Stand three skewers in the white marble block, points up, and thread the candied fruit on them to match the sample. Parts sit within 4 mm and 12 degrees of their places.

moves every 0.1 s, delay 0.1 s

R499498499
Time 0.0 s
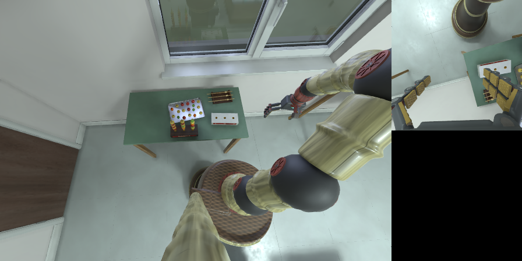C569 R627691348499600499402499519132e586544290

B503501500
B511503500
R499499500 B520505500
B527506500
B529507500
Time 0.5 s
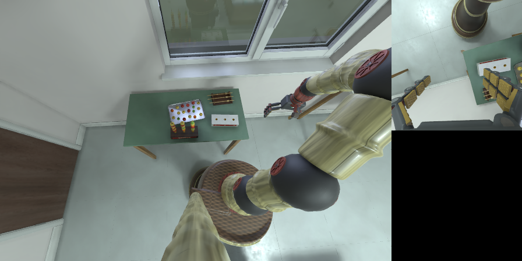C569 R627691349499600500402499519132e586544291

B526506500
B518505500
hold
hold
hold
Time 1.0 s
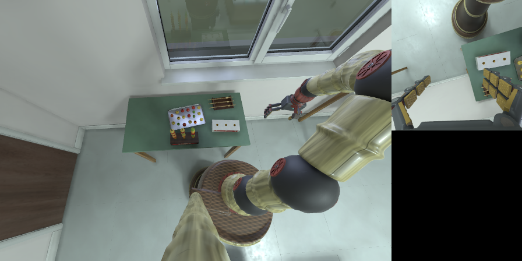C569 R626691346499600499402500519132e585544287

hold
hold
hold
hold
hold
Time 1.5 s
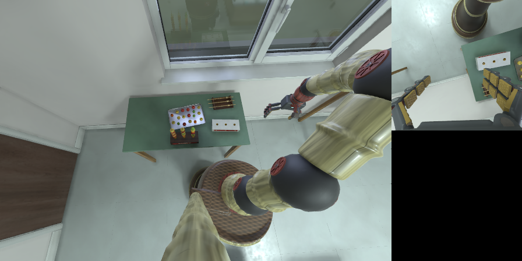C569 R626691348499600499402499519132e586544290

hold
hold
R499499499500500500460
R499502500500500500460
R497505501500500500460
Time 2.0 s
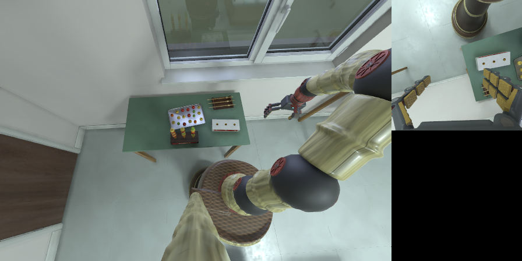C569 R626691348499600499402499519132e586544290

R492511506500501500500
R486517511501503499500
R479522518502506499500
R473524522503509499460
R469523526505513499460
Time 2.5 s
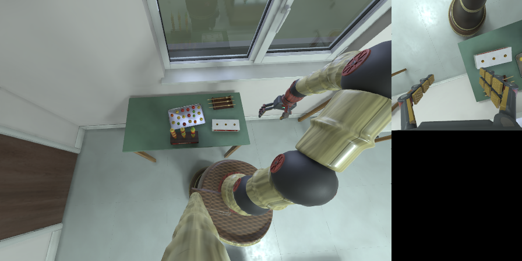C569 R620699354500600500403500525114e586548296

R467522527506516499460
R467520527506518498460
R467520526506518498460
R467520527506519498460
R467519528506519498460
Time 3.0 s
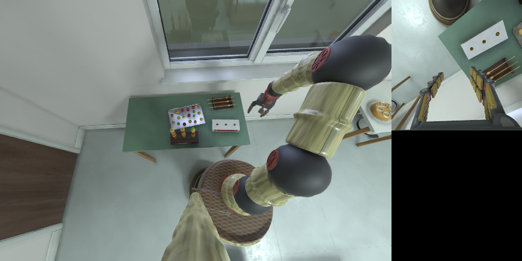C569 R605711367505600507415501552068e580554307

R467519528505519497460
R467519528505519497500
R467519528505519497500
R468518528505518496500
R468519527504518496500
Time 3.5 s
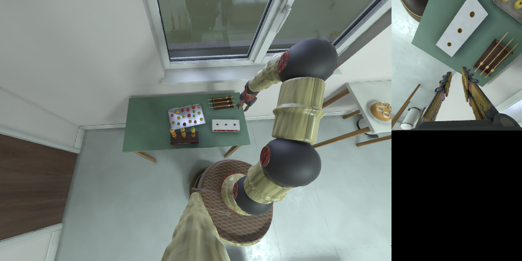C569 R589722382515598511437501578024e569564317

R468520527504519496500
R468520528504519496500
R468520528503519496500
R469520527503518496500
R471520526502517495500
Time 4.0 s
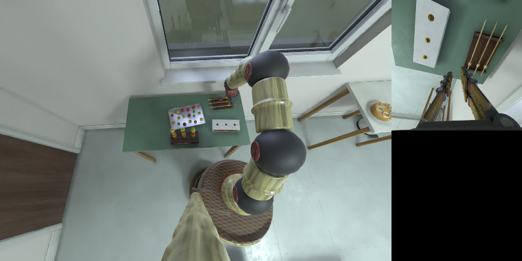C569 R573733397526596509466501594024e556579328

R472521524502514496500
R474521523502511497500
R478521519502508499500
R483519516501505499500
R490516509501502500500
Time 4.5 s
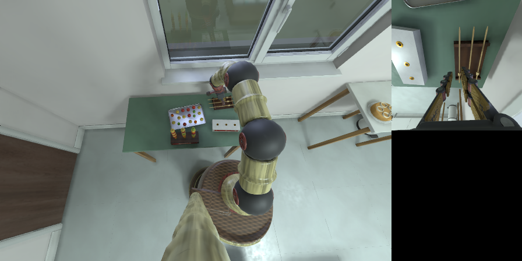C569 R561744409534594504487501599024e545597337

R495513504
R498507501
R500503499
hold
hold
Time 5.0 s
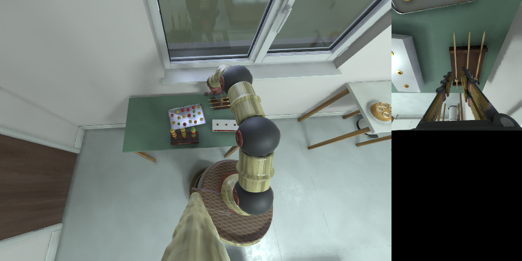C569 R558750411534594504487500599024e543604340

hold
hold
hold
R501497498
hold
R501497498
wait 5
R502500498
R503504498
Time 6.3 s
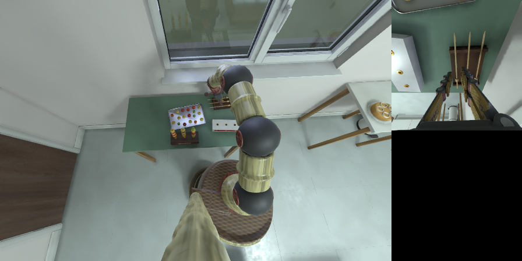C569 R558749411534594504487500599024e543604340

R504512498
R505519499
R505524499
R503524499
R501519498
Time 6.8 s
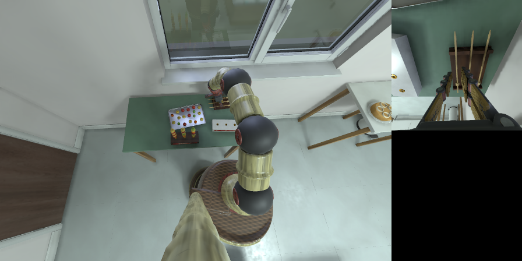C569 R560757411534594504487500599024e544610342

R500513498501500500476
R500506499
R501502499
hold
hold
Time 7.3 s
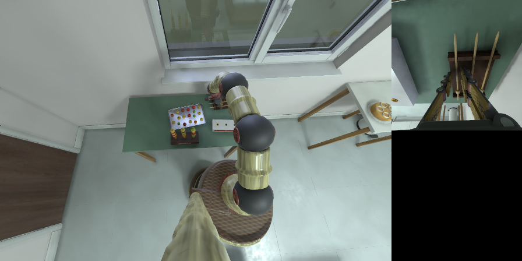C569 R560764411534594504488500599020e544616343

hold
hold
hold
hold
R501495498
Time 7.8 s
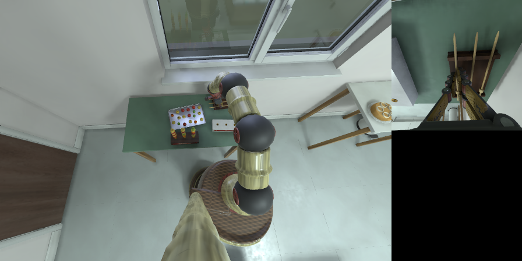C569 R560764411534594504488500599004e544616343

R501490498
R501482498500499500500
R501476498499498501500
R502473496499495503500
R504473494499492505500
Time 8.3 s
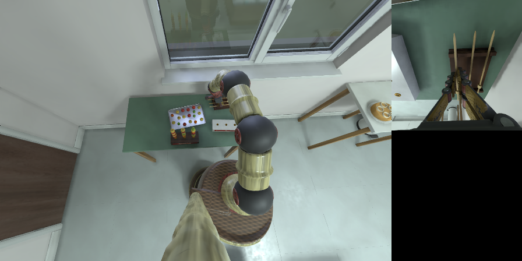C569 R560759410534594505486500599004e544610341

R507474491498487508500
R508475490496483511500
R508478490495480513500
R508480490494478513500
R509482490492477512500
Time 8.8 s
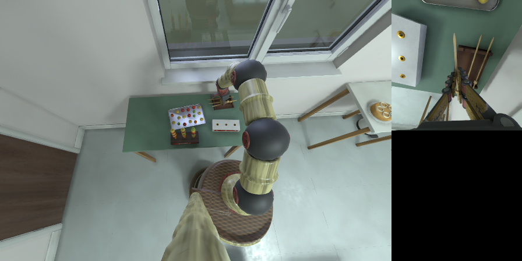C569 R563747407517598507463500593004e552595338

R508483489491477512500
R507484489490477512500
R507484488490477512500
R508484489489477511500
R509485488488477510500
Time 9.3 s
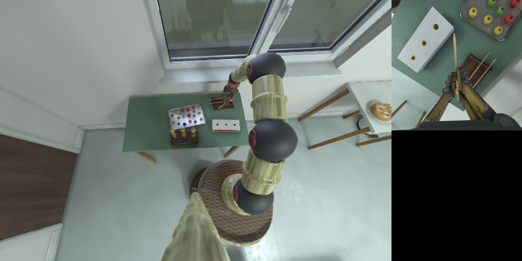C569 R566738402496600496429500571004e562589337

R508486488487477508500
R508487487486477507500
R507487487486477506500
R507487487486477505500
R506488486485477503500
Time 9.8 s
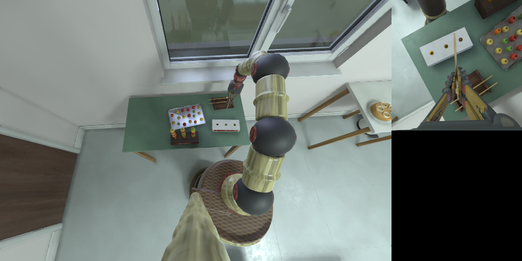C569 R569732396488595471407500537004e567593341

R506488486485477502500
R506488486484477501500
R507489486484477500500
R507490485484476499500
R506490485485476497500
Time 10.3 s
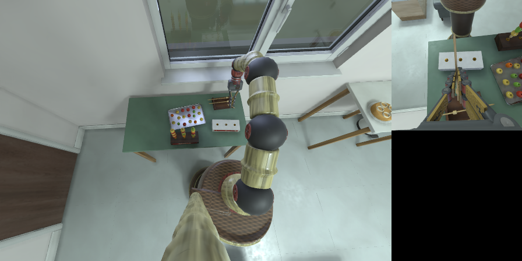C569 R572726390501584445400500498004e564601346

R506490484485477496500
R506489484486477495500
R506491483486477494500
R506491483487476493500
R506492483487476491500
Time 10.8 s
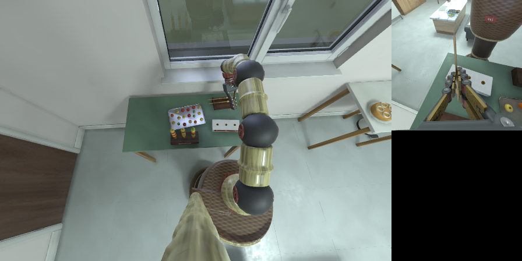C569 R576722382530567432409500459004e554607348

R506492483488477490500
R506493481489478490500
R507493480490479490500
R508494480491481491500
R509496480493484492500
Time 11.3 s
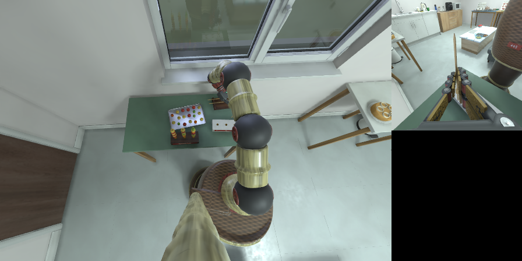C569 R579719374564547439431500427004e542606346

R509499480496488493500
R508503481497491495500
R506508486498495497500
R504510492
R502508497
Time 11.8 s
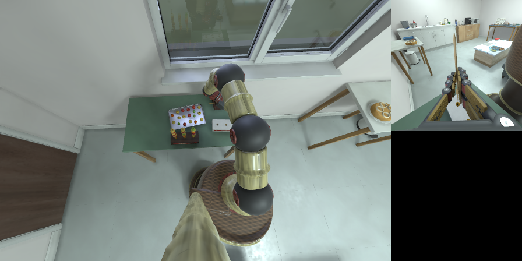C569 R583720365580534451447500415004e537606345

R501505499
hold
hold
hold
R501498498
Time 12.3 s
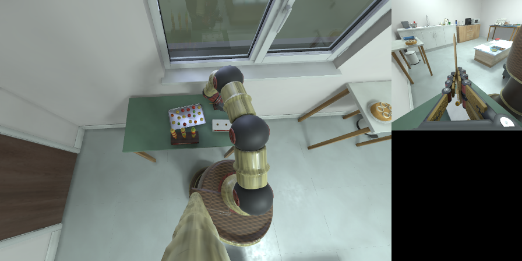C569 R583722365580534450447500415004e537609345

R501498498500499500500
hold
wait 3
R501499499
hold
hold
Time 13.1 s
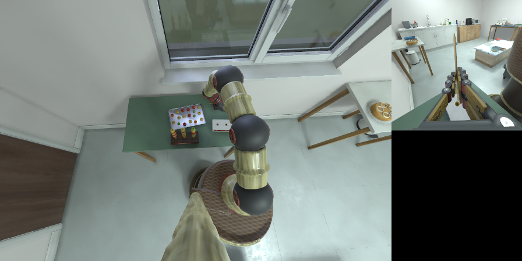C569 R583722365580534451448500415004e537608345

hold
R501499500
R500501501
R500503502
R500504502
R501504501
R501504499
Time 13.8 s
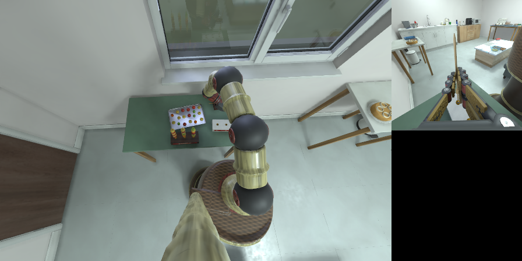C569 R583724366580534451448500415004e537610345

R501505499
R501505499
R501505499
R501504498
R501504498
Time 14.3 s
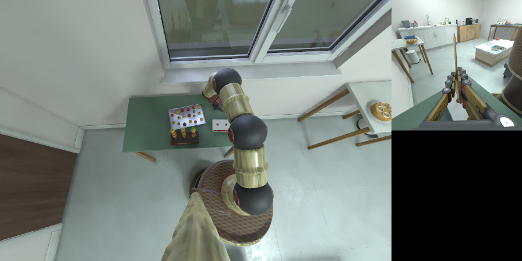C569 R583727366580534451448500415004e537613346

R501505498
R501505499
R501505499
R501504499
R501504498
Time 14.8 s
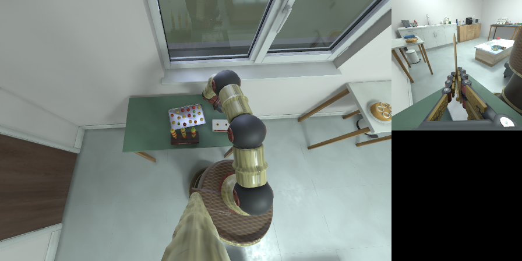C569 R583730366580534451448500415004e537616347

R500504499
R500505499
R501505499
R501505498
R501504499
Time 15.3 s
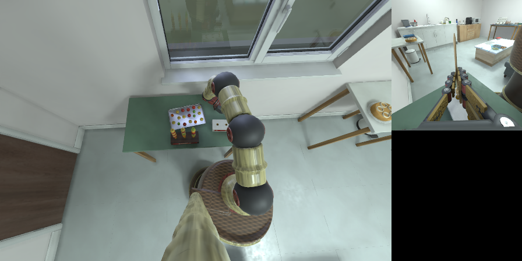C569 R583733366580534451448500415004e536619347

R501504499
R501502499
hold
hold
R501499499
